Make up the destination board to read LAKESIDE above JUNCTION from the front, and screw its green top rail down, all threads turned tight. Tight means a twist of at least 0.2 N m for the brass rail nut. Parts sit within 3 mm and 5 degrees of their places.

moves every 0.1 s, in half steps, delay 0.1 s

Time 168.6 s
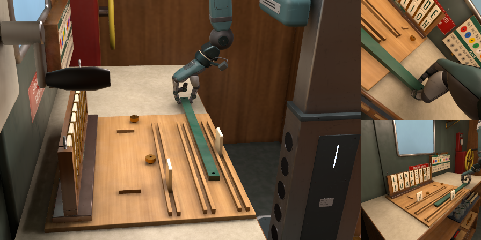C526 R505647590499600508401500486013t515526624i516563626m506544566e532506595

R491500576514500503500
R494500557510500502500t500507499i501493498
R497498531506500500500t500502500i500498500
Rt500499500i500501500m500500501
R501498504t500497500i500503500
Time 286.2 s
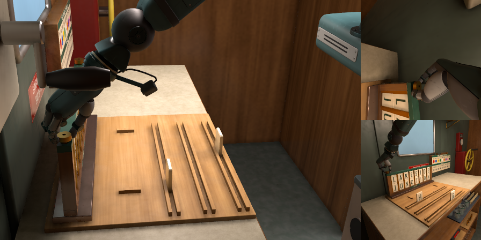C526 R446601431477594524426499433011t515527624i515562625m507544572e551509465

R497496511434594475500m500500497
R501500513431592487500m500500497
R506502514426590499500
R508504514421584511500t504516496m500500497
R511508511415574525500
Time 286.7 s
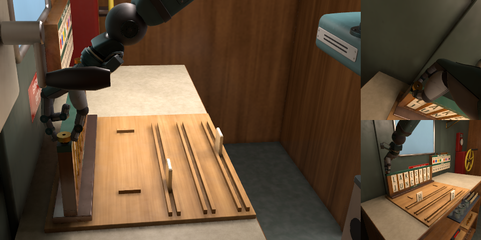C526 R446601433493593465401498517010t513528624i516562626m507544568e551505470

R511510511416562532500t505515496m500500497
R510506507442536523500
Rm500501497
hold
R500498500500500500500
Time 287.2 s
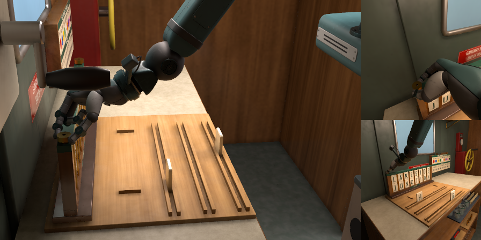C526 R447602433461564434414500551010t514528624i516562626m507544564e551505470

R499498499506496497500t503512497i501488496
R494494494537478483500t501504499i500496499
R489490491570454471500t500499500i500501500m500500501
R489490489584434471500t500497500i501503500
R493492487582422481500t500496500i501505500
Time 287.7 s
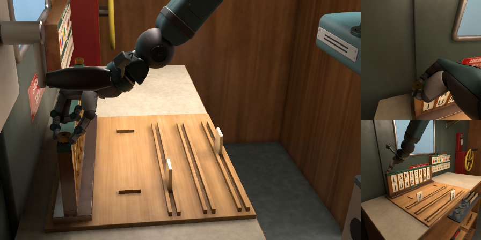C526 R446601433483586453405498531013t515526624i516563626m507545563e551506469

R496494487578414494500t500494500i500509500m500499505
R500496486572408505500i499507500m500498507
R504498487568406518500t500499500i499504500m500499507
R509502489565408529500t500507500i499495500m499500507
R511502492562412543500t500507500
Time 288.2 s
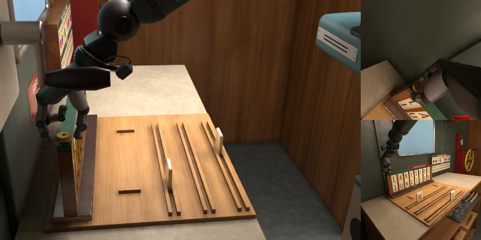C526 R446601432496600507408499462022t515520624i516572626m507543570e550512467

R514504492559416554500i500494500
R516508496557426570500t501500500i500494500
R514510497549444570500t500499500i500494500
R504504501511486517500i500494500
R491494503475532457500t500505499i500495498m500500499
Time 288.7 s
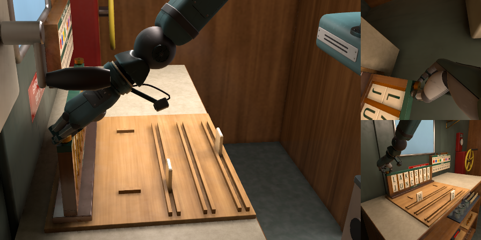C526 R447602431434568532456499410014t515525625i515564626m506544574e553504464

R483488505450564432500t501511497i502490496m500500497
R487492507443578436500t501517496i502485495
R490492510438586448500i502485495m500500497
R493494510438592463500i502485495m500500497
R496498513434594475500m500500497
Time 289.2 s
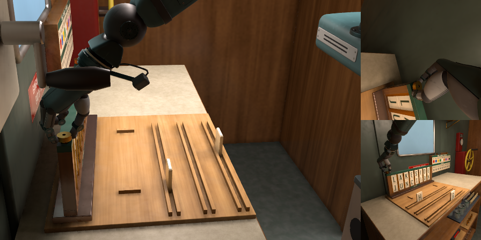C526 R446601432493599512412499453010t515528624i515563625m506544571e550512467

R501500513431592487500t502515496m500500497
R506502514426590499500t503515496m500500497
R508504514421584511500
R511508511415574525500m500500497
R511508509422558529500t503511497i502489496
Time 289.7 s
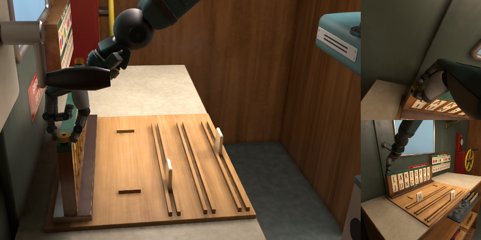C526 R446601433484587454405499530011t514527624i515562625m506544567e551504470

R504502501480514508500t501504499i501496499m500500501
R493494493545468481500t500499500i500501500
R489490489579436473500t499496500i500503500
R492490489582422481500t499495500i499505500
R496494487576414495500t500494500i500508500m500500502
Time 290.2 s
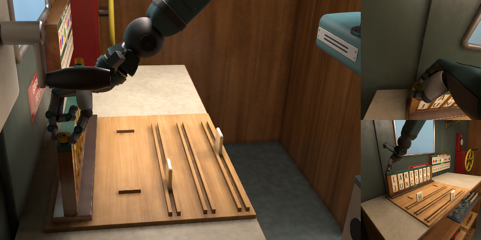C526 R446602432492593464402499518015t514525624i515565625m506544567e551508469

R500496486572408505500t501496500i500506500m500500505
R504498487568406518500t501500500m500500505
R507500490565408529500t501507500i500496500m500500505
R511502492562410543500t501506500i500496500
R514506492559416554500t501505500i500496500
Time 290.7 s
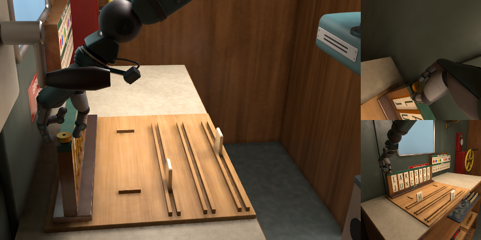C526 R446601432489598516415499447020t515522624i515571625m506544573e551511466

R516510496556426568500t500499500i500495500
R516510499547444568500t500499500
R504502501511486517500i500495500
R490492501474532459500i500499500
R482486504450564432500t500505499i500496499m500500499
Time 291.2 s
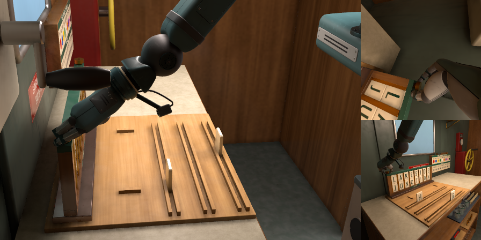C526 R447602431442575532451499413014t515525624i515565626m506544574e553504464

R487492507443578436500t501510498i501491497m500500497
R491494508440586450500t501516496i502485495
R494496508437590464500t502513497i502488496m500500497
R497498511434592475500t503514497i502487496m500500497
R501498513431592487500m500500497
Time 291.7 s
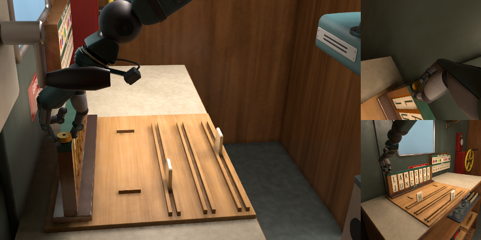C526 R446601432496600507408499461011t513527624i516562625m506544571e550512467

R504500513426590499500t505514496m500500497
R508504511421584511500m500500497
R511508509415574525500
R511510509415562533500m500500497
R510506507442536526500
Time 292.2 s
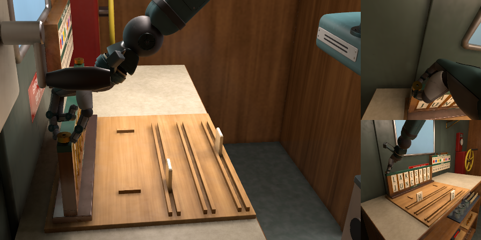C526 R447602433479583448407499536011t513528624i516562625m506544567e551504470

R506502503476514512500m500500497
hold
Rt504512497i502489496m500501498
R499498499506496497500t503509498i501491497
R494494494537478483500t501503499i500497499m500500501
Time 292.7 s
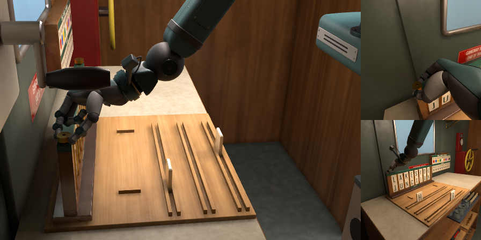C526 R447602433461564434414500551010t514528624i516563625m507544563e551505470

R490490490570454471500t500499500i500501500
R489490489585434473500t499497500i500503500
R490492487584422480500t499496500i500505500
R496494487578414494500
R502494487572408505500t500498500i500502500
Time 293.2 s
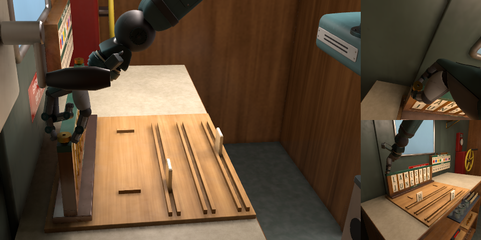C526 R446602432496595470401499510016t514524624i515566625m507544564e551508469

R506498486568406518500t501500500i500503500m500499503
R507502487565408529500t502505501i500497501m500499510
R511504492562410543500t501504501
R514504494559416554500t501504500i500496500
R516508496556426568500t500499500i500493500
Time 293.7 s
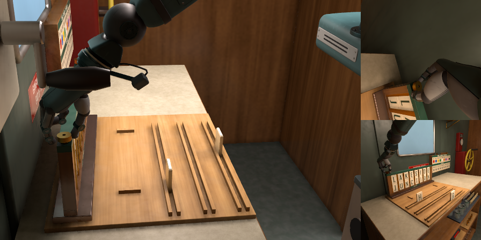C526 R446601432471592527430499428014t515525625i515566626m507543573e552506465

R516510496547444568500
R506502500511486517500i500494500
R491494503474532459500t501506499i501494498
R483488505450564432500t501513497i502489496m500500497
R486492508443578436500t502518496i503485494
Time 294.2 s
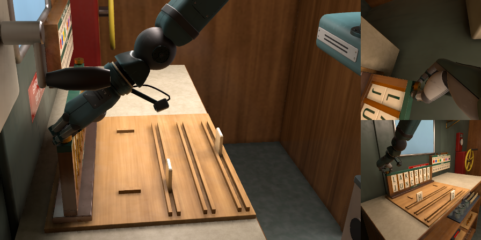C526 R447602431448579531447498416013t515525624i515562626m507543574e553504464

R490494510440586450500t501516496m500500497
R494496511438590463500i502484494m500500497
R498498513434594475500t502516496m500500497
R500500514431594487500t503515496i502484495m500500497
R506502514426590499500
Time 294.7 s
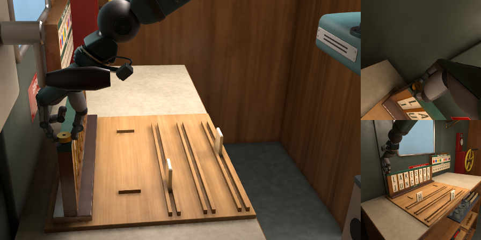C526 R446601432501599490401499485010t514528624i515562625m507544569e550510468

R508504514421584511500m500500497
R511508511415574525500
R511508509422558529500t503512497i502488496
R504502501480514508500t501504499i501496499m500500501
R493494493545468481500t500499500i500501500m500500502
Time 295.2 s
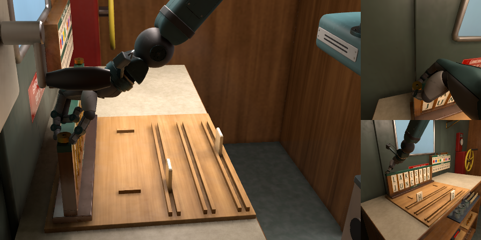C526 R447602433469574440411499545010t514527624i515562626m507544566e551504470

R490490487579436473500t499497500i499503500
R493492487582422481500t499495500i499505500
R496494487576414495500t500493500i500509500m500500502
R499496487572408505500t500495500
R504498487568406518500t501500500i500504500m499500502
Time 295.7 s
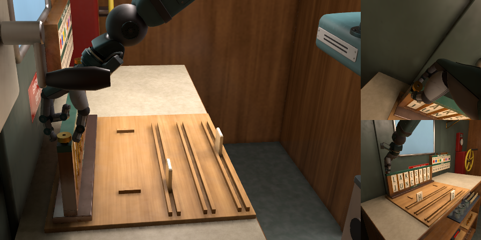C526 R446601432500599489401499486021t514521624i515570626m507544569e550512467

R509500489565408529500t501507500i500493500m499500505
R511502489562410543500i500493500
R514504492560416556500i500493499
R516510496556426568500t500499500i500493499
R516510499547444568500t500499500i500494500
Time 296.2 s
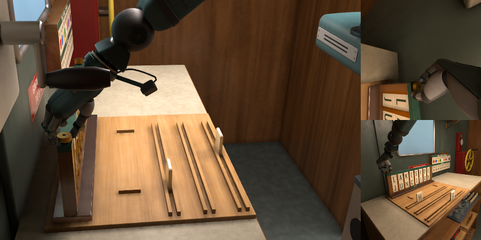C526 R447601431464589529436499424014t515525624i515566626m506543573e552506465

R504502501511486517500t501504499i501496499
R490492504474532459500t501510498i502491497m500500498
R483488505450564432500t501516496i502486495m500500497
R487492507443578436500i502486495
R489492508438586448500t501515496i502485495m500500497
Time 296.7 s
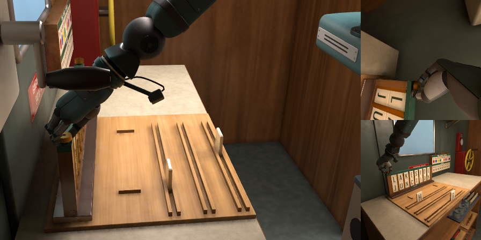C526 R447602431463588529436499423011t515527624i516563625m506544572e552506465

R491494511438592463500m500500497
R496498513434594475500m500500497
R500500514431594487500m500500497
R506500514426590499500
R508504514421584511500t503515496m500500497
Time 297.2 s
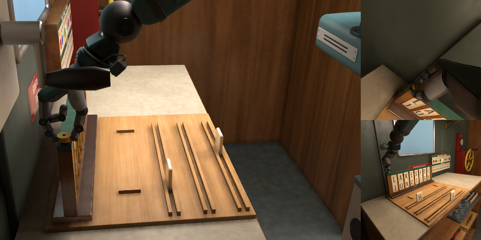C526 R446602432500599484400499493010t514527624i516562625m506544568e550510468

R511508511415574525500
R513510510416560532500m500500497
R510506507443536525500
hold
Rm500501499
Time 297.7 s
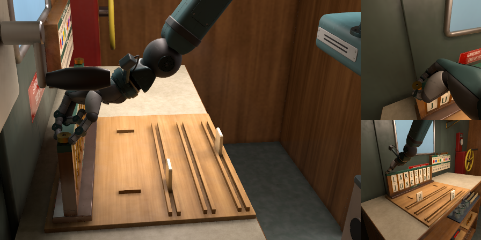C526 R447602433461565434414500551010t514528624i516562625m506544564e551505470

R500498500500500500500
R500498500506498497500t502511498i501489497
R496494496531482486500t501504499i501496499
R492492491558462474500t500499500i500501500m500499501
R490490490572446471500t500497500i501503500
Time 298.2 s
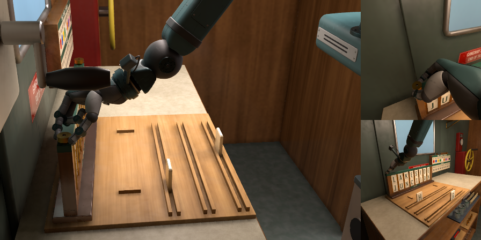C526 R447602433470575441410499544012t515527624i515563625m506545563e551504470

R492492489574436478500t500495500i500505500
R494494489568428489500t500495500i500508500m500498503
R497496489564424499500t500496500i499506500m500500506
R503498489561422508500t500499500m500500506
R504500490556420515500m500500506
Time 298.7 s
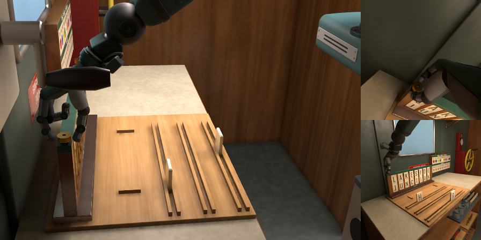C526 R446601432500600491401499484021t514521624i515571625m506543568e550512467

R506500489555420525500t501501500m500500502
R510502490553422532500t501505500i500495500m500501504
R511502492552426542500m500501503
R513504496548436546500t500504500
R509502497529460533500t500499500i500495500
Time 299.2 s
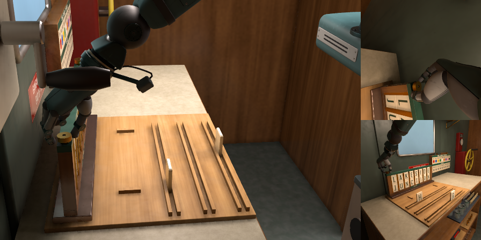C526 R447601431472592527430499429016t515524624i515568625m506543573e552508465

R504502499511486511500i500495500
R497500500492512489500i500495500
R494498503479528473500t500501500i500499500
R493496504472538469500t500509498i501492497m500500499
R493496504472542471500t501516496i502485495m500500497
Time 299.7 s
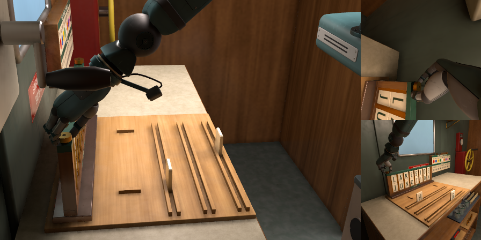C526 R447602431464589530436500423015t515524624i515564626m506544574e552507464

R494496506471544476500t502519495i503482493
R496496504471544478500t503519495i503482494m500500497
R497496506469544483500t503519495i503482494m500500497
R497496506469546486500t504520495m500500497
R499498507469546488500m500500497
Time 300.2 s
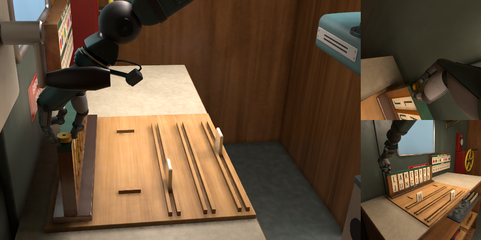C526 R446601432495599510410500456011t514527624i515562625m506544570e550512466

R499498507468546490500t504513497i502488496m500500497
R500500508468546493500t503508498i501492498m500500497
R501500507468546495500m500500497
R503500509465544498500m500500497
R503502509465544501500t503508498m500500497
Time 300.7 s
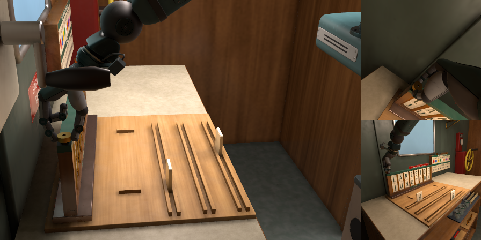C526 R446601432500598482400500496011t514527624i515563625m507544565e550509468

R504502507462542504500
R504502507463538505500
R504502504476524504500
Rm500501500
hold
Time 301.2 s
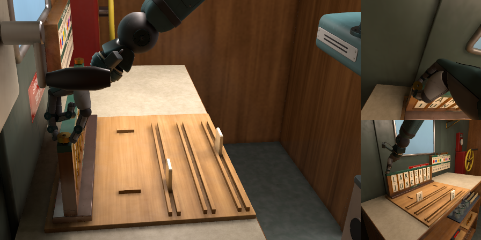C526 R446601433489590458403500525011t515527624i515563625m507544563e551505469

R501500501500500500500
hold
Rt502506499i501493498
Rt500502500i500498500
R500498500t500499500i500501500
Rt500497500i500503500
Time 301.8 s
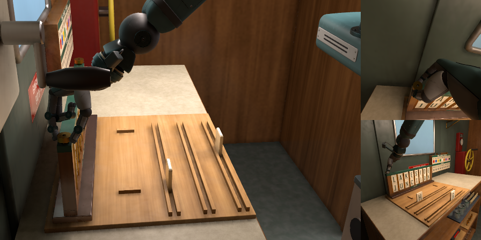C526 R446602433488590458403500526012t515527624i515563625m507545563e551505470

Rt500495500i500505500
Rt500494500i500508500m500498503
Rt500498500i500506500m500500506
Ri500503500m500500506
R501500499504494499500m500500506
